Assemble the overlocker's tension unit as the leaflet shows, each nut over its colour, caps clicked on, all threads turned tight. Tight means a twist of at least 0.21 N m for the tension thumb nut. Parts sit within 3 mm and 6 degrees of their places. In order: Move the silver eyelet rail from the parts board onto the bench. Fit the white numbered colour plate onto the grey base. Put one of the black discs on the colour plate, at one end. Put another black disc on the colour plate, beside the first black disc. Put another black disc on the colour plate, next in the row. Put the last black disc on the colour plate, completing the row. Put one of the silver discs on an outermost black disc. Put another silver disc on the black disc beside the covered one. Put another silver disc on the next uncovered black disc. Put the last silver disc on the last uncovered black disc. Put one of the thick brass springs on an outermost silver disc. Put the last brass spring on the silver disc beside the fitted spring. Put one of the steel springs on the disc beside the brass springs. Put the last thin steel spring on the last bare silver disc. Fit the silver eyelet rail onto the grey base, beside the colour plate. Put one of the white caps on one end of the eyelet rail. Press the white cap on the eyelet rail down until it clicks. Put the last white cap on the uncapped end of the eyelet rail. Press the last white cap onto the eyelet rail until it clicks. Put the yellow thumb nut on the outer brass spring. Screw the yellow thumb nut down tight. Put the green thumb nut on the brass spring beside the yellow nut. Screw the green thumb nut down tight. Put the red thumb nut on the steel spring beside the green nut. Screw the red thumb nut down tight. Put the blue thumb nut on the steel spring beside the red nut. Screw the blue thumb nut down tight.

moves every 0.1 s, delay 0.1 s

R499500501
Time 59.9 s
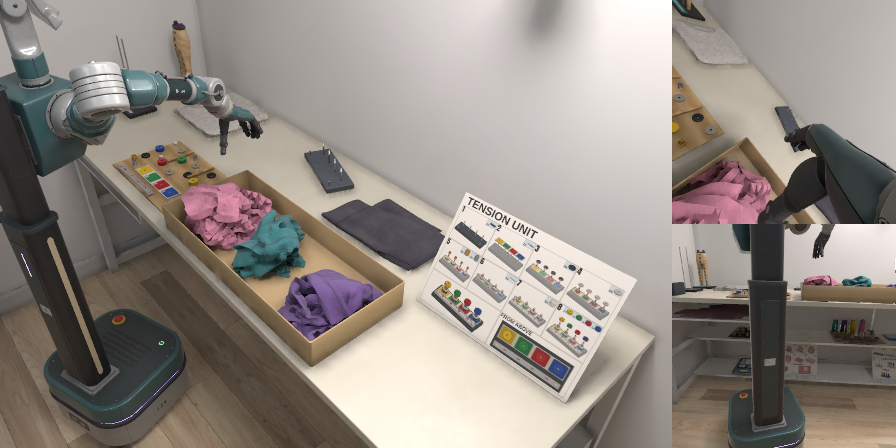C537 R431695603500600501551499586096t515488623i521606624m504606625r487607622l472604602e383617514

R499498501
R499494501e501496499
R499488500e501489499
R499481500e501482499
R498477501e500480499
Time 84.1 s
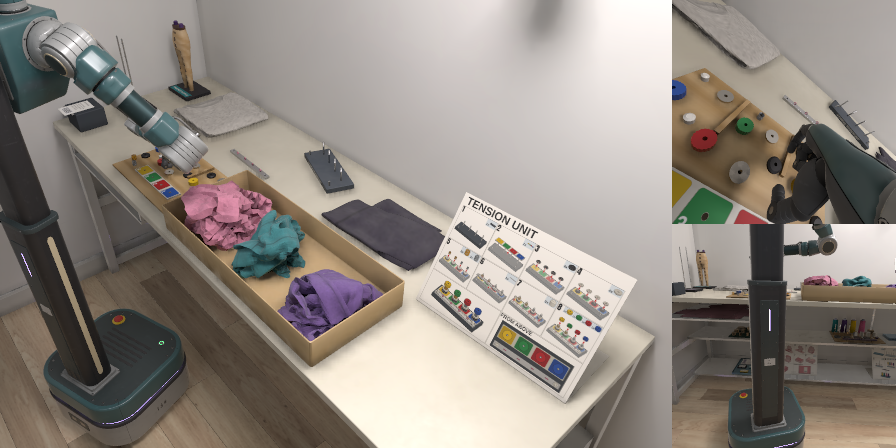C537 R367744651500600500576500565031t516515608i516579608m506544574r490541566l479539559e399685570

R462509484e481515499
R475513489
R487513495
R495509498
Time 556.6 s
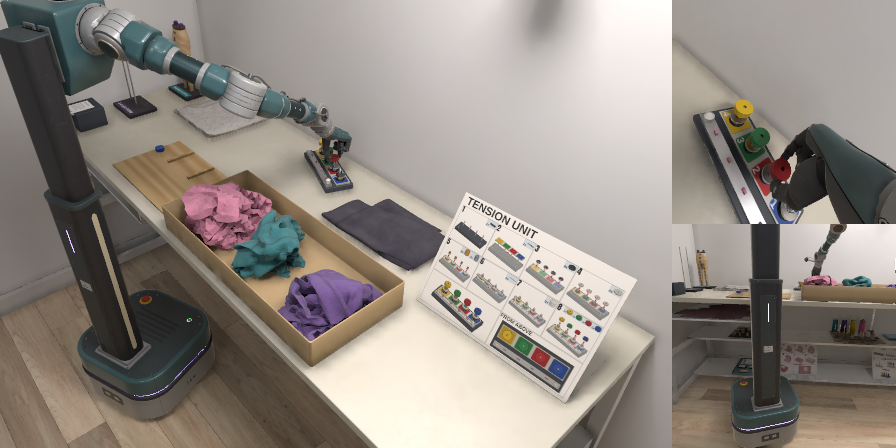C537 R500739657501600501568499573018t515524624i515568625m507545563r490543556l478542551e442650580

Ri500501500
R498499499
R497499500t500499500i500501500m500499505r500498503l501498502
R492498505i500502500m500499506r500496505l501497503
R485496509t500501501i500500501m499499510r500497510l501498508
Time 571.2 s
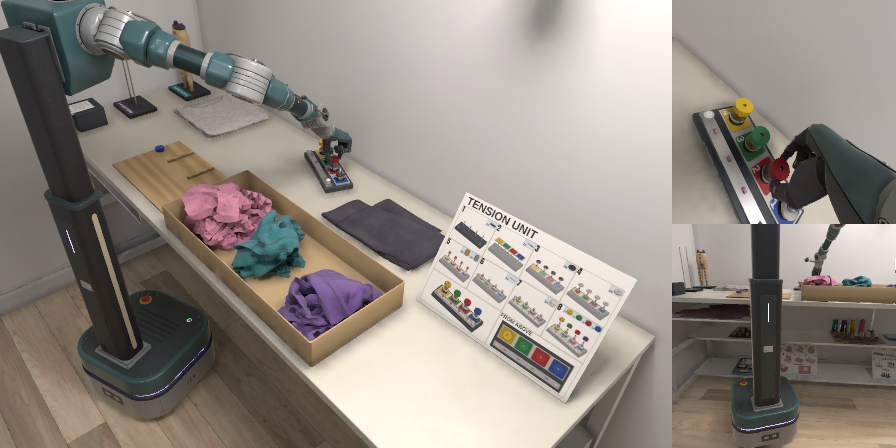C537 R501740657501600501568499573016t515524624i515567626m506543574r490540566l479539559e445642584

Rt504536486i506468486m500500497l501500497
Rm500500497r500500497
Ri501468485m500500497r500500497l501501497
Ri505468486m500500497r500500497
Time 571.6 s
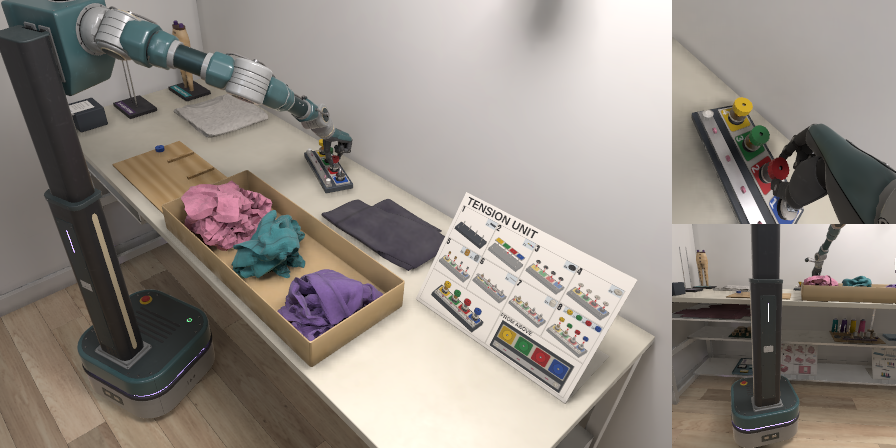C537 R500740657501600501568499573013t513527624i515566625m506544570r490540562l479539556e445642584

Rt507534486i506469486m500500497r500500497l500500498
Rt507533487i506470487m500500497r500500497l500500498
R497499500500501500500t506531488i505472488m500500497l500500498
R497499500500507500500t506530489i505472489m500500497r500501498l500501498
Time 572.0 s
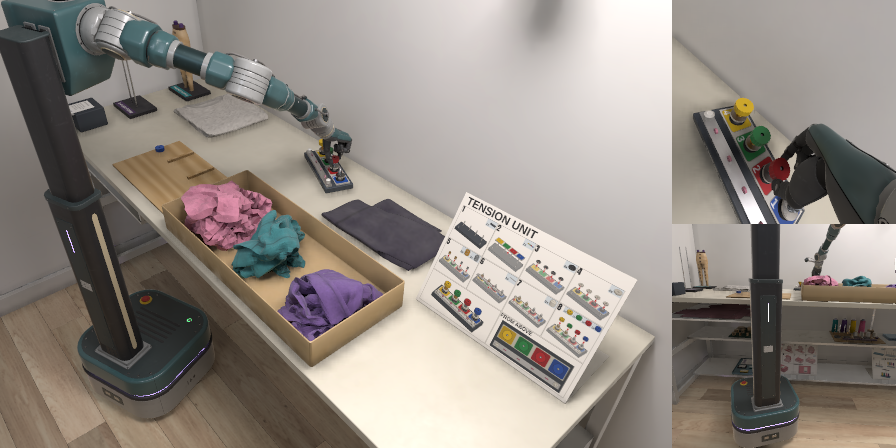C537 R500740657501600501568499574013t513527624i515566625m506544566r490540559l479540553e445642584

R497499500500513500500t506529489i504473489
R496499501500515500500t506531488i500469487m500501498r500501499l500501499
R496499501500516499500t507533487i501468486r500501499
R498499499500517499500t509532487i506470487m500501499l500501499
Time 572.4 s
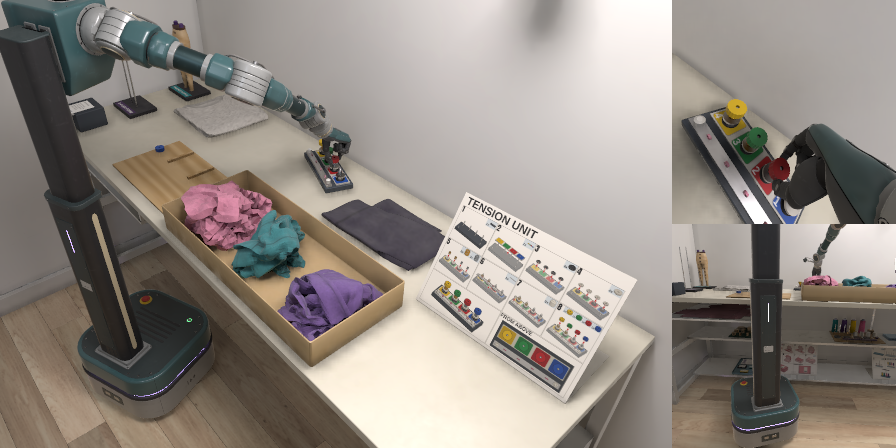C537 R500740657500600500579500561013t512527624i516566625m506544563r490541557l479541552e445644583

R498499500500517499500t510531488i504471488r499501499
R498499500500516500500
R498499500500516500500t510529489i505473489r499501499
R498499500500517500500t510528490i505474490r500502499
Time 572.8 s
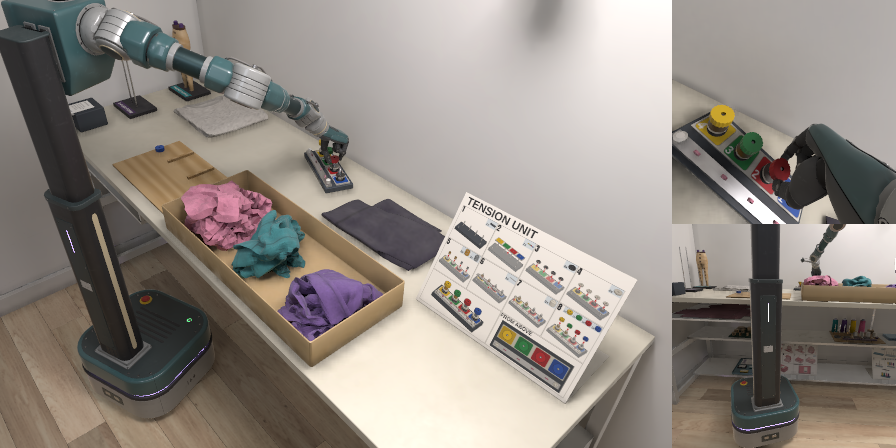C537 R500740657501600500591499542014t512527624i515566625m506545563r490542556l478542551e444646585

R498499499500517500500i505475490
R498499500500516499500t510527491i504475491
R498499500500516499500t510528490i502473490
R498499500499517500500t512531488i503471488
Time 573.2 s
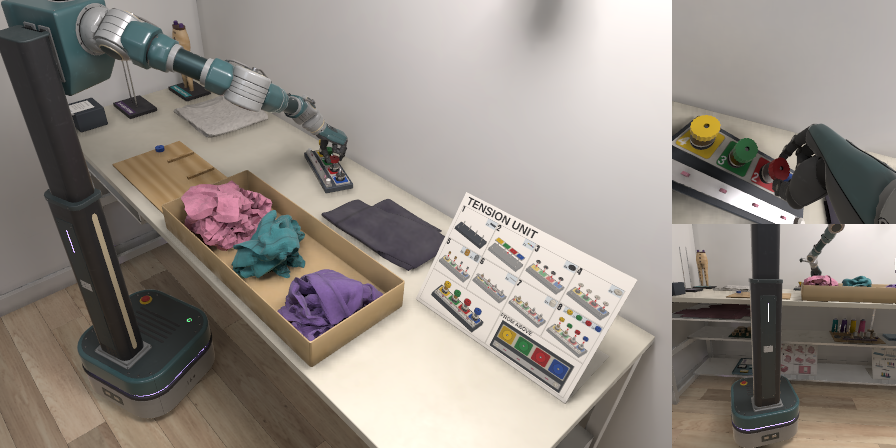C537 R500740657501600501598499520014t512527624i516566625m506545563r490543556l478542551e444649587

R499499499499516500500t512530489i505472489
R499499499500512500500t512528490i505474490
R499499499500509500500i504475491
R499499500500507500500t512527491i503476491
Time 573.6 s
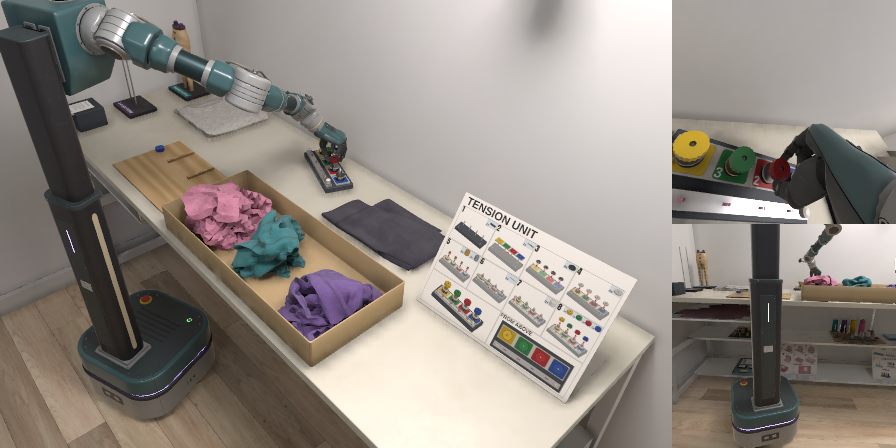C537 R500740657501600500600499501014t512527624i517566625m506545563r490543556l478542551e443651590

R499499500500506500500t512528490i503474490
R499499500500506499500
R499499500500506499500t513528490i504475491
R499499500500506500500i502474490
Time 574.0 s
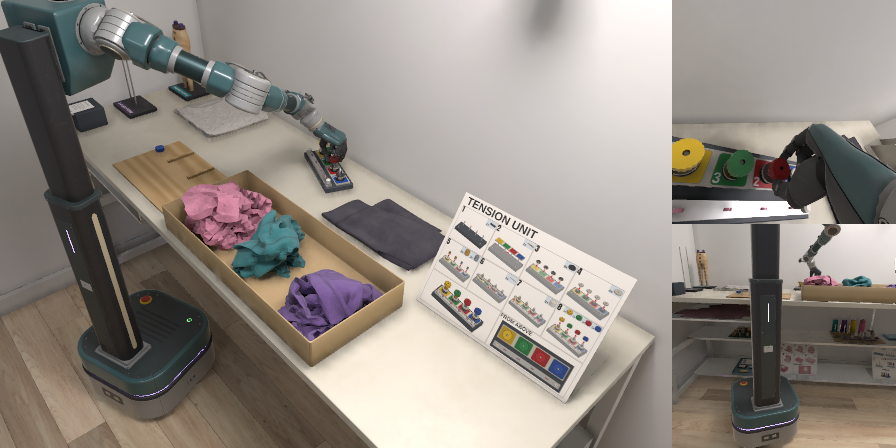C537 R500740657501600500600499493014t512527624i518566625m506545563r490543556l478542551e443652591

R499499501500506500500t513530489i502473489
R499499501500506500500t513531488i502472488
R498499500500506500500
R499499502500506500500t513533487i499469486e501500508
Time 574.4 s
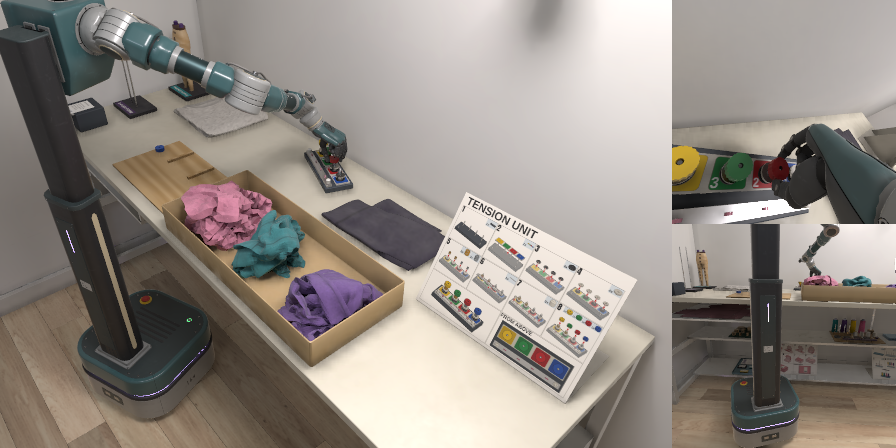C537 R500740656501600500599499486014t513527624i521566625m506545563r490543556l478542551e443653592

R499499502500507500500t514535485i501468485
R499499501500510500500
R498499500500513499500t516535485i504470487
R498499500500497500500t516534486i505472489
